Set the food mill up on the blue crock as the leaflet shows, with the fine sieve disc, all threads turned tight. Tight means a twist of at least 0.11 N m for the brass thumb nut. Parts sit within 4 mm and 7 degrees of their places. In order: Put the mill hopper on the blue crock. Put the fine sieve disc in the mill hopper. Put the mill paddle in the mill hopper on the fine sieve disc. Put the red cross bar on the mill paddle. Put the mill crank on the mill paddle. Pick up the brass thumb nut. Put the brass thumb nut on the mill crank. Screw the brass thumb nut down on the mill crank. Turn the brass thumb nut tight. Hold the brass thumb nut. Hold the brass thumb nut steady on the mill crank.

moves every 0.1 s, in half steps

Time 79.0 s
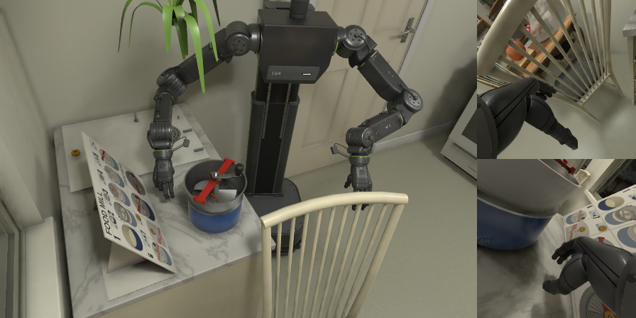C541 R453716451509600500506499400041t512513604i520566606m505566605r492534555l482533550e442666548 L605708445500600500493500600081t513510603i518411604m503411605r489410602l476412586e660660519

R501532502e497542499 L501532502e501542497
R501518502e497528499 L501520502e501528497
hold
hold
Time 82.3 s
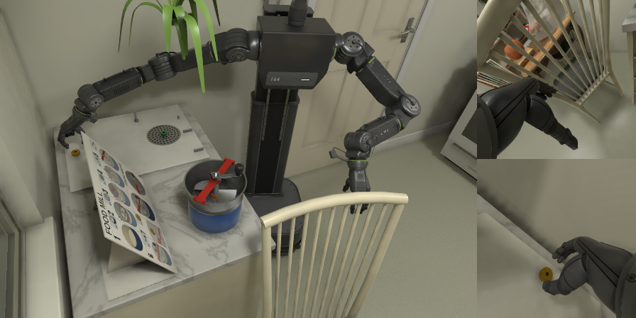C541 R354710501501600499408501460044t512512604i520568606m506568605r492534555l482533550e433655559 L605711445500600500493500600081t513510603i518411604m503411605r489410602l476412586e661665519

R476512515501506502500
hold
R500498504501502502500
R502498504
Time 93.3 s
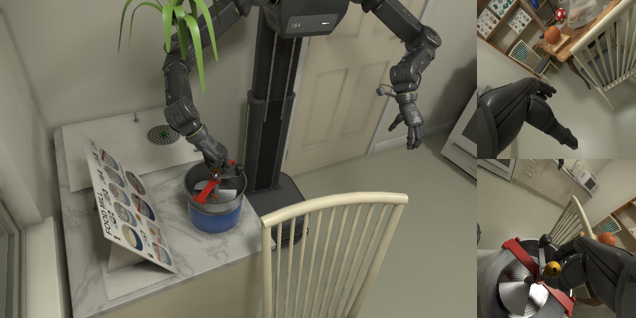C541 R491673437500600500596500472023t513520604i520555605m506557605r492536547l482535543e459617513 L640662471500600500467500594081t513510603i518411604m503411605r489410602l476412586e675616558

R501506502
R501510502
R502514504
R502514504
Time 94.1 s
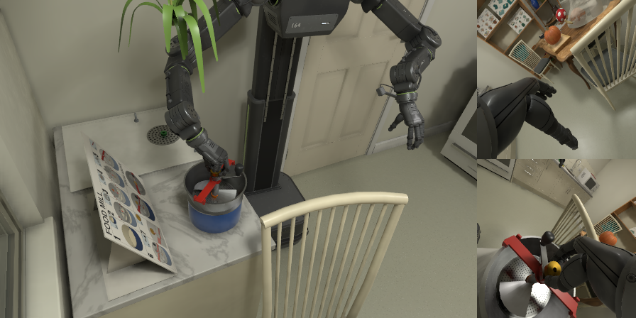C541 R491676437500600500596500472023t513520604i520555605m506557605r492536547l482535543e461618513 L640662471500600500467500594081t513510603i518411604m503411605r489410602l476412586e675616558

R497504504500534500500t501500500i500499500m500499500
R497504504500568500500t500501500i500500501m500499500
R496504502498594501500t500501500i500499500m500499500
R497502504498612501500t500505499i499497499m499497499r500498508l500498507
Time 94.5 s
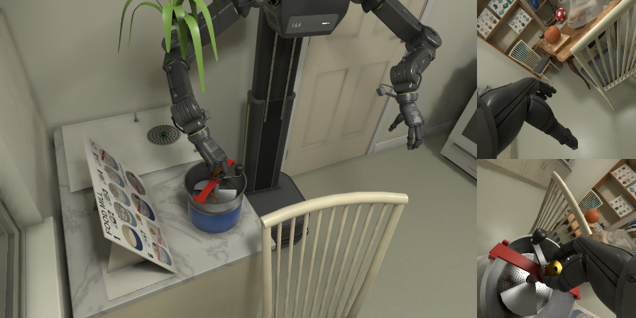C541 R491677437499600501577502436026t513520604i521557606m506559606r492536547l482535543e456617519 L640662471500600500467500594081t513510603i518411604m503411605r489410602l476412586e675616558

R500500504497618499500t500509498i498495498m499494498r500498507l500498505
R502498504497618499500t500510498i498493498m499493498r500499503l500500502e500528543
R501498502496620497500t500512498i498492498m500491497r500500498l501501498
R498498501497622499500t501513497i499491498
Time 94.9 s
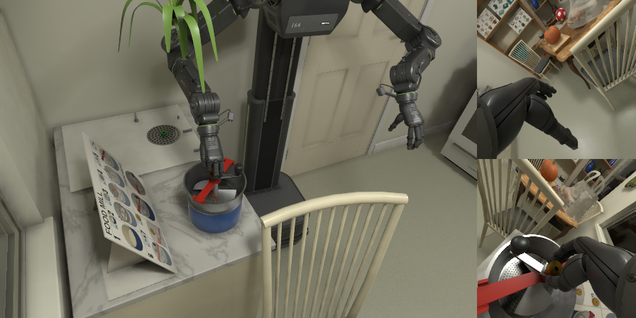C541 R491677437500600501518501402024t512521604i520557605m505558605r492534551l482534546e455620526 L640662471500600500467500594081t513510603i518411604m503411605r489410602l476412586e674616558

R498498501496622500500t502513497m500491497r500500498l501501498
R499498503496616502500t502512497i499492498m500492497r500500498
R501496502498610501500t501510498i499494499m500493498l500500498e575560476
R511494499500590500500t501509498i499495499m500494498r500501498l500500498e507470428
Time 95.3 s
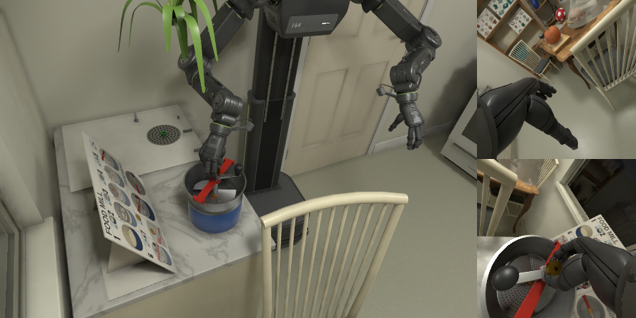C541 R491677437501600500453501412024t513521604i521556606m505558606r492534549l482534544e467634527 L640662471500600500467500594081t513510603i518411604m503411605r489410602l476412586e674616558

R509496500500568500500t500508498e453388391
R499498503499552503500t502507499m500494499l500501499e438344379
R488500507501548502500t503505499i499498499m500495498e465350387
R486498508503546501500l500500501e492372404
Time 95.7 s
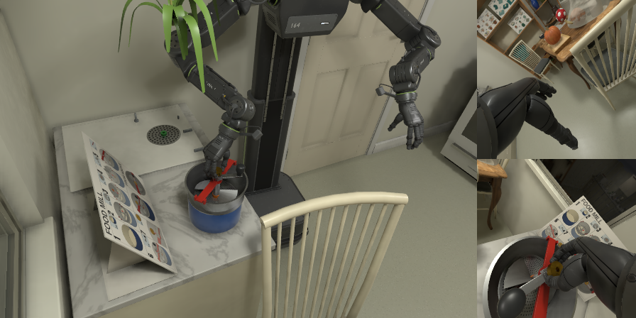C541 R493677436500600499428500430023t512521604i520555605m505559606r492535548l482535543e460614509 L640662471500600500467500594081t513510603i518411604m503411605r489410602l476412586e674616558

R489498508503546501500t503504499i499499499m500495498r500500501e513396418
R490498507503548501500t501505499i499497499m500494498l500499502e529406423
R490498507503556501500t500507499i499496499m500493498l500500501e545414424
R489498506501562502500t499508498i499494499r500501500e558424426
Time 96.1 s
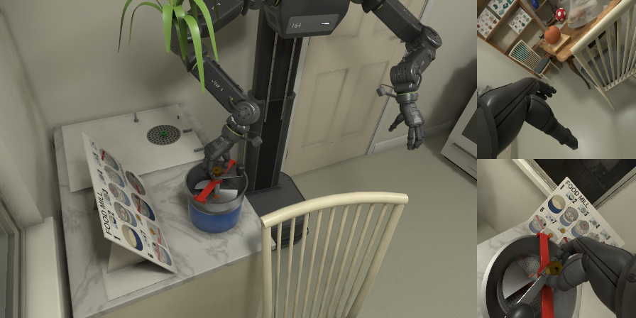C541 R492677437501600500411501455024t515521604i520556605m506558605r492535549l482534545e464597495 L640662471500600500467500594081t513510603i518411604m503411605r489410602l476412586e675616558

R491496505501562502500t499507498i499496499m499494498r500501499l500500499e563438435
R493496504499544503500t499503500i500499500m500499500r500500499e547462457
R495496503501524502500t500501500i500502500m500502500r500499500l500499500e530478475
Rt501500500i500503500m500503500l500500501
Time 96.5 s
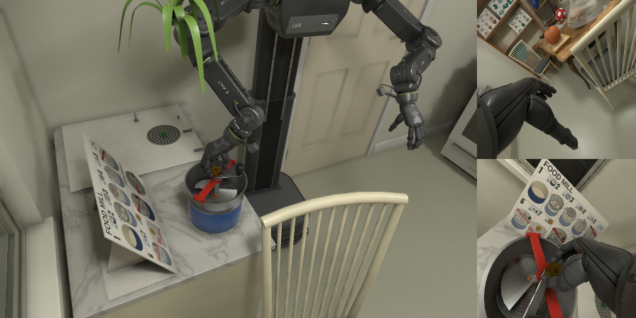C541 R491677437500600500402500478026t515518605i520556605m506558605r492535548l482534544e471589487 L640662471500600500467500594081t513510603i518411604m503411605r489410602l476412586e675616558

Rt500500499i500504500m500504500
Rt500500499i500504500m500504500
Rt500498499i500505500m500504500
Ri500503500
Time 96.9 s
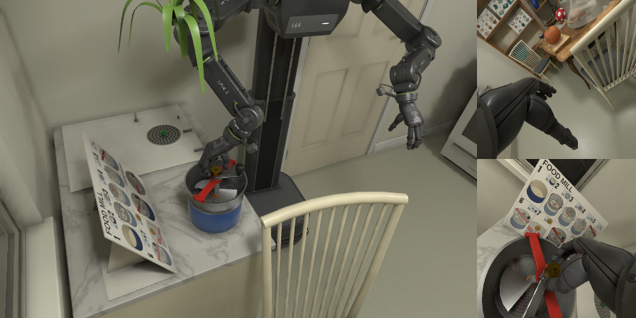C541 R491677437500600500402500478034t515515604i520561605m505563605r492535549l481534545e472588487 L640662471500600500467500594081t513510603i518411604m503411605r489410602l476412586e675616558

R502498504500492500500
R500498504500454500500
R499498503500410500500t499500500i500501500r500500502l500500501
R499498503500378500500i500502500r500500503
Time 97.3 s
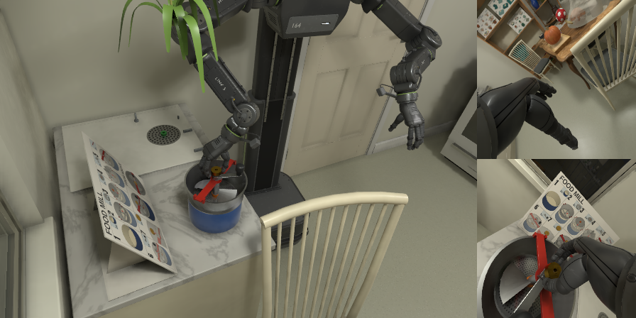C541 R491677436500600501414500449036t515515604i520562605m505564605r492535550l481534545e468587489 L640662471500600500467500594081t513510603i518411604m503411605r489410602l476412586e675616558

R500498504499364498500t498500501
R501498506499360498500r500500502l500500501
R500498504499360498500r500500502l500500501
R500498504499360498500l500500501
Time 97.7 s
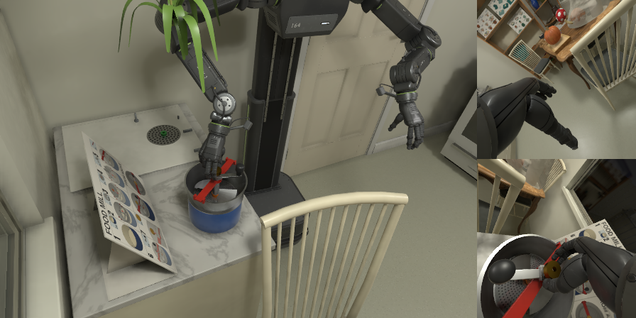C541 R491677437500600501478501402036t513515605i520564605m505564605r492535552l481534547e456585500 L640662471500600500467500594081t513510603i518411604m503411605r489410602l476412586e675616558

R500498504499364498500r500499502l501499502e465494544
R500496504498384496500r500499502l501499503
R503496501498408496500
R501494497495436496500e518462470
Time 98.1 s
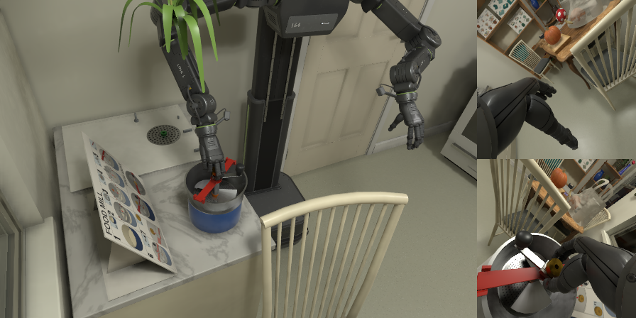C541 R491678438500600502543502410036t513515605i520564605m505564605r492534555l482533549e452583505 L640662471500600500467500594081t513510603i518411604m503411605r489410602l476412586e674616558

R499492494495464498500r500500501
hold
hold
hold
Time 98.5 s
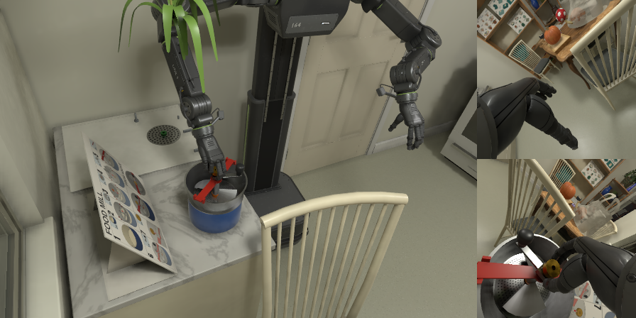C541 R491677437500600500552500415036t513515605i520564605m505564605r492534555l482533550e454579502 L640662471500600500467500594081t513510603i518411604m503411605r489410602l476412586e674616558

hold
hold
hold
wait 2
R503498505
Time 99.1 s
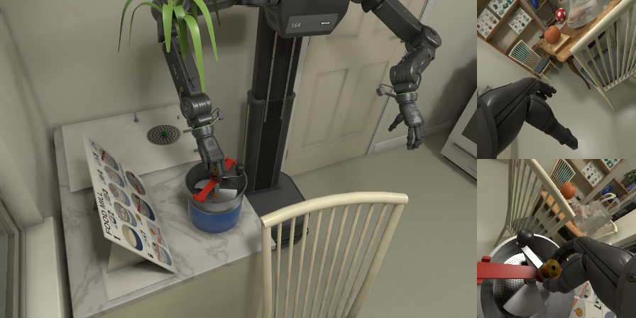C541 R491677437500600500552500415036t513515605i520564605m505564605r492534555l482533550e454579502 L640662471500600500467500594081t513510603i518411604m503411605r489410602l476412586e674616558

hold
hold
hold
R506498508502512499500
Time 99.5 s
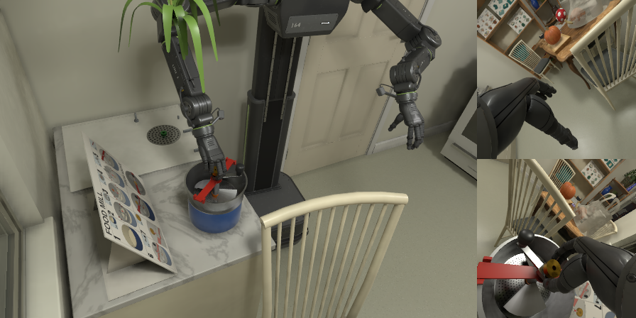C541 R491677437500600500552500415036t513515605i520564605m505564605r492534555l482533550e454579502 L640662471500600500467500594081t513510603i518411604m503411605r489410602l476412586e674616558

R507494510500526500500
R504492507498540501500
R499492503496544502500t499503500i500498500m500498500
R500494500496542502500t499506500i500496500m500495500
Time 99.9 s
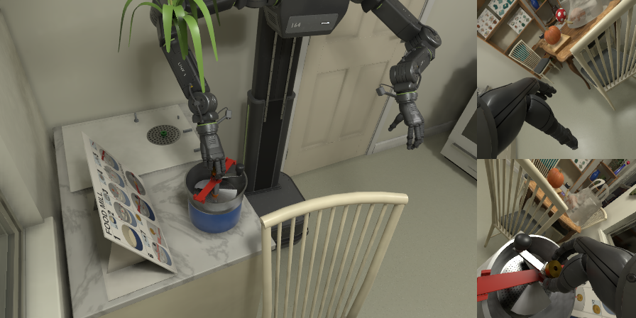C541 R492676438500600500532501405034t513516605i520563605m505563605r492534555l482533550e451584507 L640662471500600500467500594081t513510603i518411604m503411605r489410602l476412586e674616558

R502496499498536501500i500496500
R502496499500524500500t500505499i500496500m500495500
R501498502500516500500t500503500i500496500m500501500
R499498503500520500500t501505499i500499500m500499500
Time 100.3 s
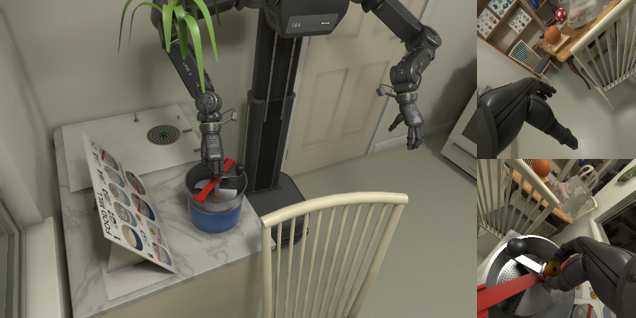C541 R492676437500600500518500402027t512520605i520559605m505560605r492534555l482533550e451585507 L640662471500600500467500594081t513510603i518411604m503411605r489410602l476412586e674616558

R497498504498534501500t502514497i499496499m500495498r500500498l500500499
R498498501500560500500t502516496i499495499m500492498l500500498
R498500501500584500500i499494499r500500497
R500498500500600500500t500515496i499492499m499492498l501500498
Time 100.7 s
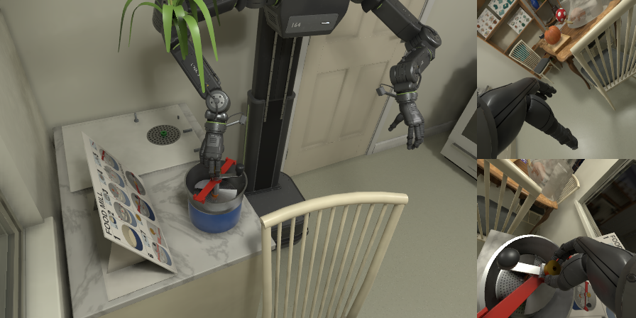C541 R492676437500600501481501402024t513522605i520559605m506559605r492534553l482533548e453587505 L640662472500600500467500594081t513510603i518411604m503411605r489410602l476412586e674616558

R501498502498606501500t500516495i499492498r500500498l501500498e543518452
R499498503498606501500t500517495r500500498
R499498503499606503500
R499498503501608502500t501514496i499495499m500494498r500500498l500500498e563518444
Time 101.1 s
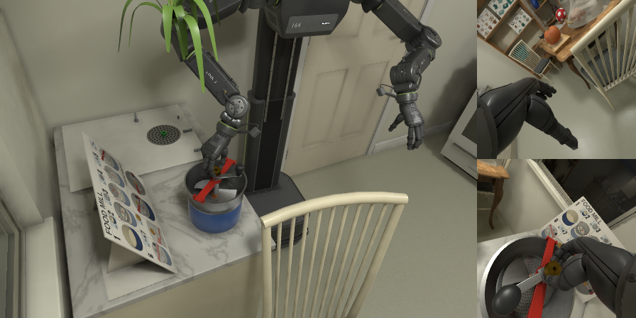C541 R492676437500600500427500432024t512522604i521558605m505558605r492533551l483533546e460590497 L640662471500600500467500594081t513510603i518411604m503411605r489410602l476412586e674616558

R500500504501608502500r500500498e574500435
R500500504501608502500t501513497i499496499r500500498l500500498e587476429
R499498503501608502500t501512497m500494498r499501498e594464429
R499498503501608502500t500512497l500501499e598462436
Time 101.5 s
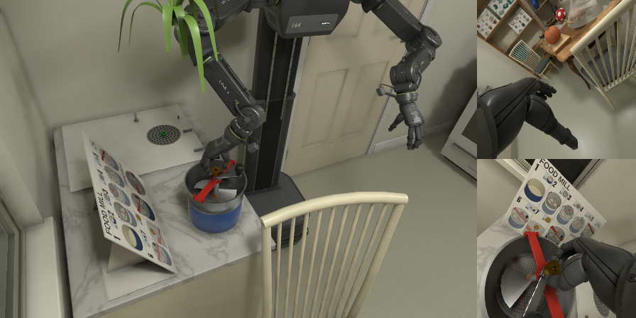C541 R492676437500600500401500490024t514522604i521559605m505559605r492534548l482533544e472588486 L640662471500600500467500594081t513510603i518411604m503411605r489410602l476412586e674616558

R499496503501604502500t499510498m500495499e591470449
R499496503500576500500t499504499i500498500m500498500r501500500l501500500
R499496503500542500500t499500500i500501500m500501500r501499501l500499501
Rt500499500i500502500m500501500e517498493
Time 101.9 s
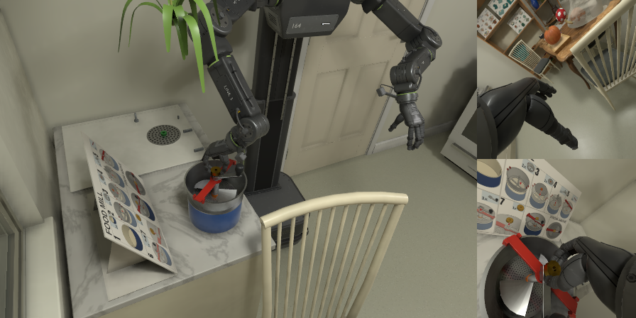C541 R492676437500600500405500531027t513520605i521559605m505560605r492534549l482533544e483584480 L640662471500600500467500594081t513510603i518411604m503411605r489410602l476412586e675616558

Rt501499500i500502500m500502500
Rt501499500i500503500m500503500
Rt500496500i500504500m500505500r500500501
Rt499495500m500503500r500500502l500500501
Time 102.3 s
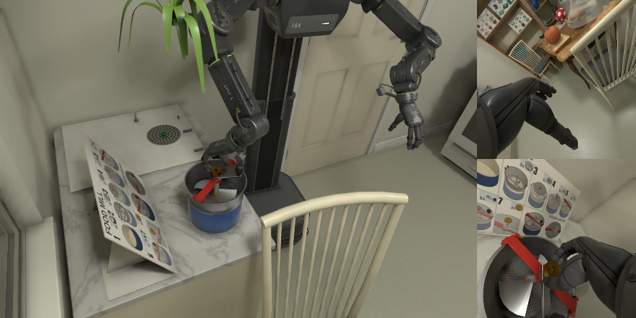C541 R492676437500600500405500531033t513517605i521563605m505563605r493533549l482533545e484584479 L640662471500600500467500594081t513510603i518411604m503411605r489410602l476412586e675616558

Ri499502500r499501504l501499502
Rt500498500l500500504
R499500503r499500502
Rr500500502
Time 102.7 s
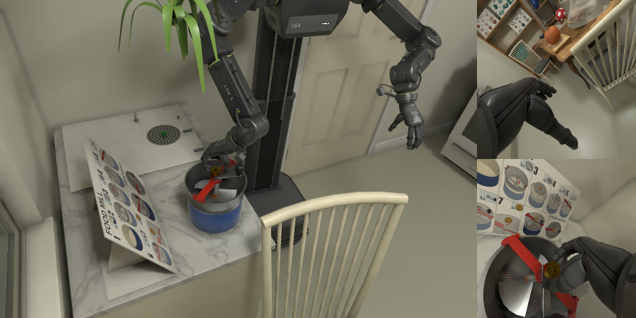C541 R491676437500600500405500531037t513514605i520564605m505564605r492534553l482533548e484584479 L640662471500600500467500594081t513510603i518411604m503411605r489410602l476412586e675616558

Rl500500502
R499498503r500500502
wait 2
R499498503500458500500
R499498503500416500500
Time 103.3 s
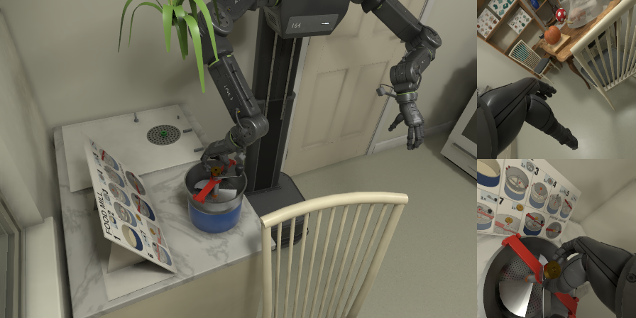C541 R491676437500600500404500527037t513514605i520564605m505564605r492534555l482533550e484583480 L640662471500600500467500594081t513510603i518411604m503411605r489410602l476412586e675616558

R500498504500382500500e443482526
R501500506500374500500e418504546
R503500505499372498500e401522565
R501498502499372498500e397536578
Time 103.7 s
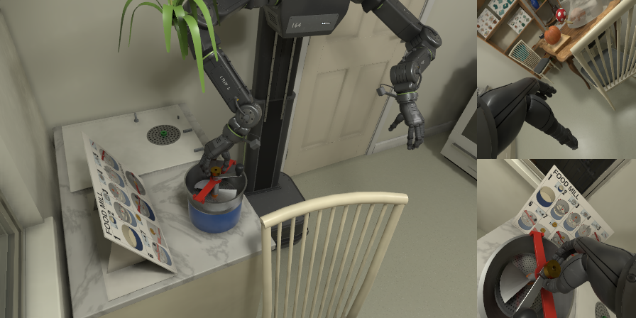C541 R491677438500600501410500457037t513514605i520564605m505564605r492534555l482533550e471583486 L640662471500600500467500594081t513510603i518411604m503411605r489410602l476412586e675616558

R498496501497372499500
R498496501497372499500e416514581
R499496503497370499500
R499496503497374499500t500503500i500498500m500497500
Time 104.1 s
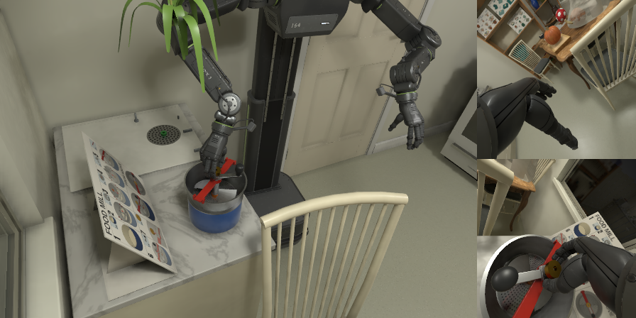C541 R492677437500600501464501407037t513514605i520564605m505564605r492534555l482533550e456585500 L640662471500600500467500594081t513510603i518411604m503411605r489410602l476412586e675616558

R496496502497398499500t500506500i500495500m500495500
R496498502497428499500m500495500
R496498502499460498500t499505500i500495500m500495500
Rt500501500i500501500m500499500
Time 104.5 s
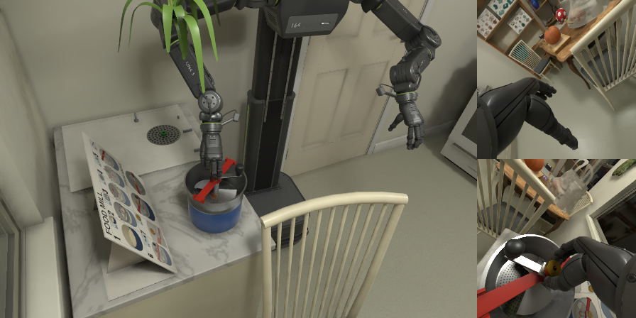C541 R491676437499600500514500401028t513519605i520560605m505559605r492534555l482533550e452584506 L640662471500600500467500594081t513510603i518411604m503411605r489410602l476412586e674616558

R498498501499508498500t500508498i500497499m500496498r500500499l500500499
R498498501500532500500t501514496i499494498m500494497r500500497l501500498
R500498500500562500500t500509498i500496500m500497499
R500498500500586500500t501510497i499496499m500497499l501501498
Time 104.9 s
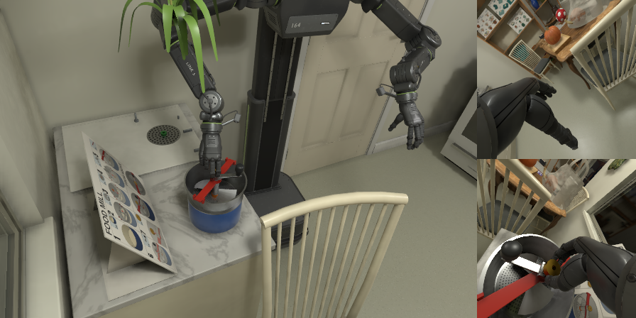C541 R491676437500600500500500400024t513521604i520559605m505557604r492534553l482533548e452585505 L640662471500600500467500594081t513510603i518411604m503411605r489410602l476412586e674616558

R500498500498600501500t501512497i499495499m500496499r500500498l501500498
R500498500498606501500t502514496i499494498m500495498r500500498
R501498502498608501500t502516496i499494499r500500498l500500498
R501498502500608500500t503518495i499493499m499494498r500500498l500500498e560516443
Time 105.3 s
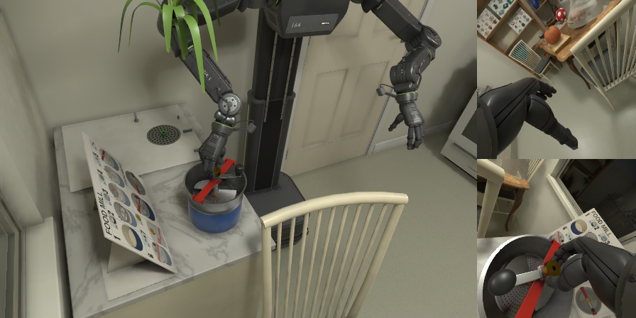C541 R491677437500600500443500418024t512521604i520558605m506556604r492533551l483533546e458588498 L640662471500600500467500594081t513510603i518411604m503411605r489410602l476412586e674616558

R501498502500608500500t503519494r500500498
R501498502501608502500t503519494i499491498m500492498r500501498l500500498e573502438
R501498502501608502500t503518495e581488436
R501498502501608502500t502517495m500494498l500501499e595472431
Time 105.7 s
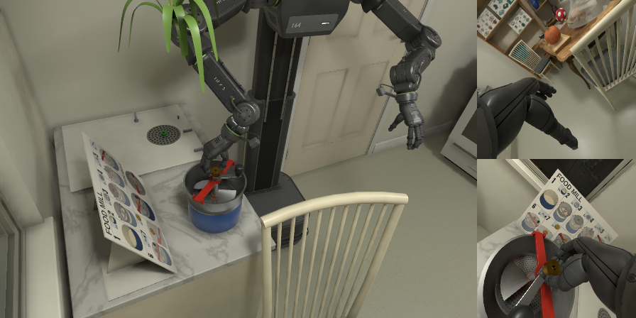C541 R491677437501600500405501468023t513522604i520558605m505556604r492534549l482533544e469589489 L640662471500600500467500594081t513510603i518411604m503411605r489410602l476412586e675616558

R498496501501608502500t502515496i499492498m500494499r500501499e598470436
R498496501501604502500t501511497i499495499m500496499e591476449
R498496501501576502500t500504499i500498500m500499500
Rt501500500i500501500m500501500r500499501l500499500
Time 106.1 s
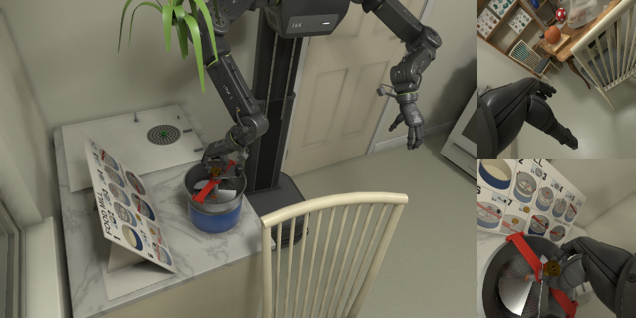C541 R491677437500600500403500526024t512520604i520558605m505556605r492535548l482534544e483585480 L641662471500600500467500594081t513510603i518411604m503411605r489410602l476412586e675616558

R498498501500514500500t501499500i500502500m500501500
Rt501499500i500502500m500502500
R498498501t501499500i500503500m500503500
Rt501496500i500505500m500506500r500500501l500500501
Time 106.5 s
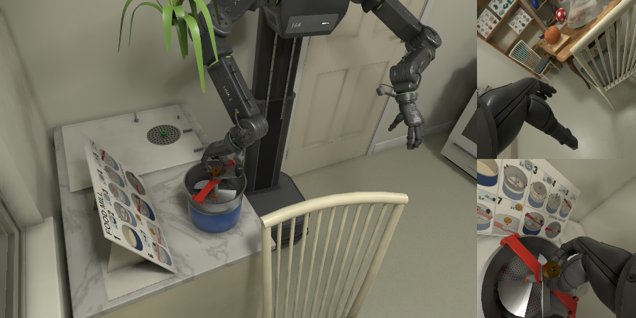C541 R491676437500600500405500532029t512518604i520560605m505558605r492534549l482533544e484585480 L640662472500600500467500594081t513510603i518411604m503411605r489410602l476412586e675616558

Ri500504500r500500502l501499502
Rt501496500m500504500r500501504l501500504
R500498504500494500500t500499500r500500503
R500498504500458500500r500500503l500500502e492482502
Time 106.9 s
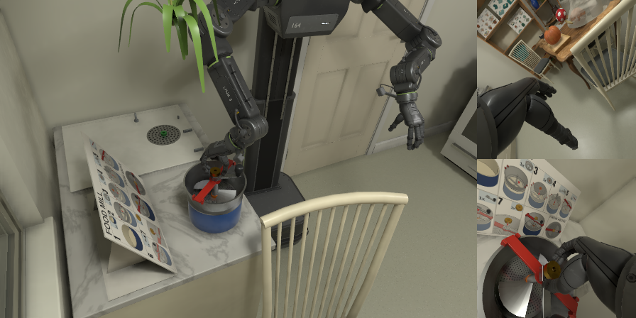C541 R491677437500600500405500531037t513514604i520564605m505564605r492534552l482533547e484585480 L640662471500600500467500594081t513510603i518411604m503411605r489410602l476412586e675616558

R499498503500418500500l500500501
R500498504500386500500r500500502l500500502e447478524
R501498506500374500500e415502548
R503498505499372498500r500500502e397524566
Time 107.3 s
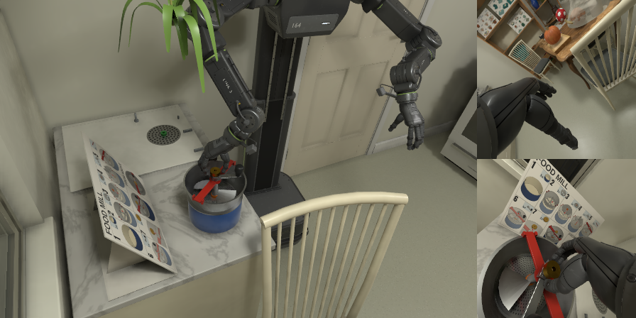C541 R491677437500600501403500475037t512514604i520564605m505564605r492534554l482533549e476581483 L640662471500600500467500594081t513510603i518411604m503411605r489410602l476412586e675616558

R501498502499372498500l500500501e395532579
R498498501497372499500
R498496501497372499500e419510577
R499496503497372499500
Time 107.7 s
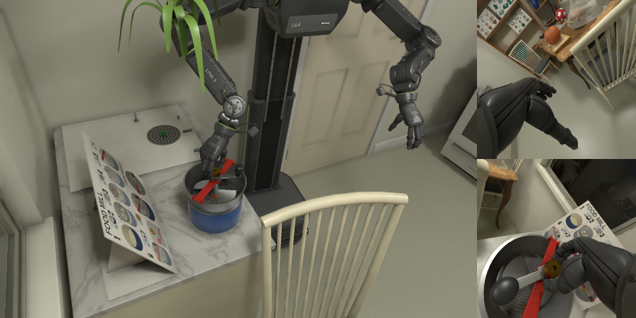C541 R491677437500600501447501415037t512514604i520564605m505564605r492534556l482533550e459585497 L640662471500600500467500594081t513510603i518411604m503411605r489410602l476412586e674616558

R499496503499376498500t500503500i500497500m500498500
R498496501497398499500t500505500i500495500m500496500
R497496499497428499500t500505500m500496500
R497498499499460498500t500505500i500495500m500496500e490504515
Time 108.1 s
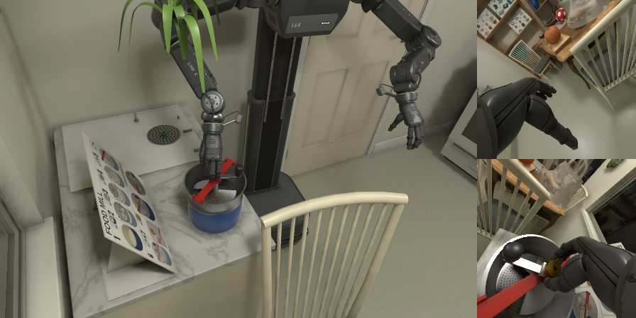C541 R491676437499600500507500400030t513518605i520561605m505561605r492534556l482533550e452584505 L640662471500600500467500594081t513510603i518411604m503411605r489410602l476412586e674616558

Rt500504500i499500500m500495500
R499498503499508498500t500504499i499498500m500499500r500500499
R500498504499530498500t501510498i499495499m500497499r500500497l500500498
R500498504500560500500t501511497m500496498l501500498
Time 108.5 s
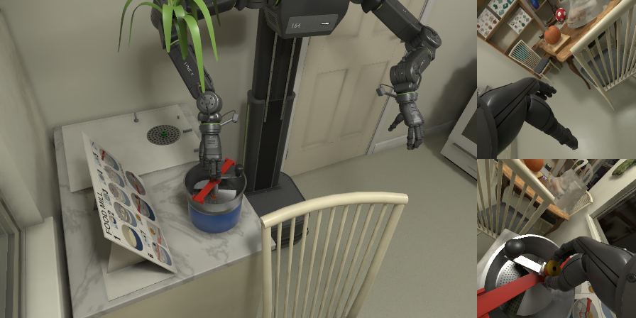C541 R491676437500600500508500400027t513521604i520560605m505559605r492534555l482533550e452585506 L640662471500600500467500594081t513510603i518411604m503411605r489410602l476412586e675616558

R499498503500586500500t501512497i499493498m500494498
R499498503498602501500t501513496i499492498m499493497r500500498l501500498
R501498502498606501500t501515496i499491498r499500498
R502498504499606503500t501518494i499490497m499492497r499500498l500500498e554512444
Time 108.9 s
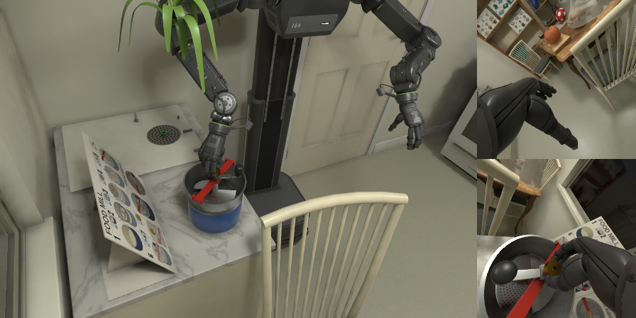C541 R491677437501600500456500410025t513521604i520559605m505558604r492534552l483533547e456588501 L640662471500600500467500594081t513510603i518411604m503411605r489410602l476412586e675616558

R499498503501608502500t501519494r500500498l500500498
R499498503501608502500t501521493i498488497m500490497r500500498e569506438
R500498504501608502500r500500498l500500498e575498437
R500498504501606502500r500501498l500501498e583486435
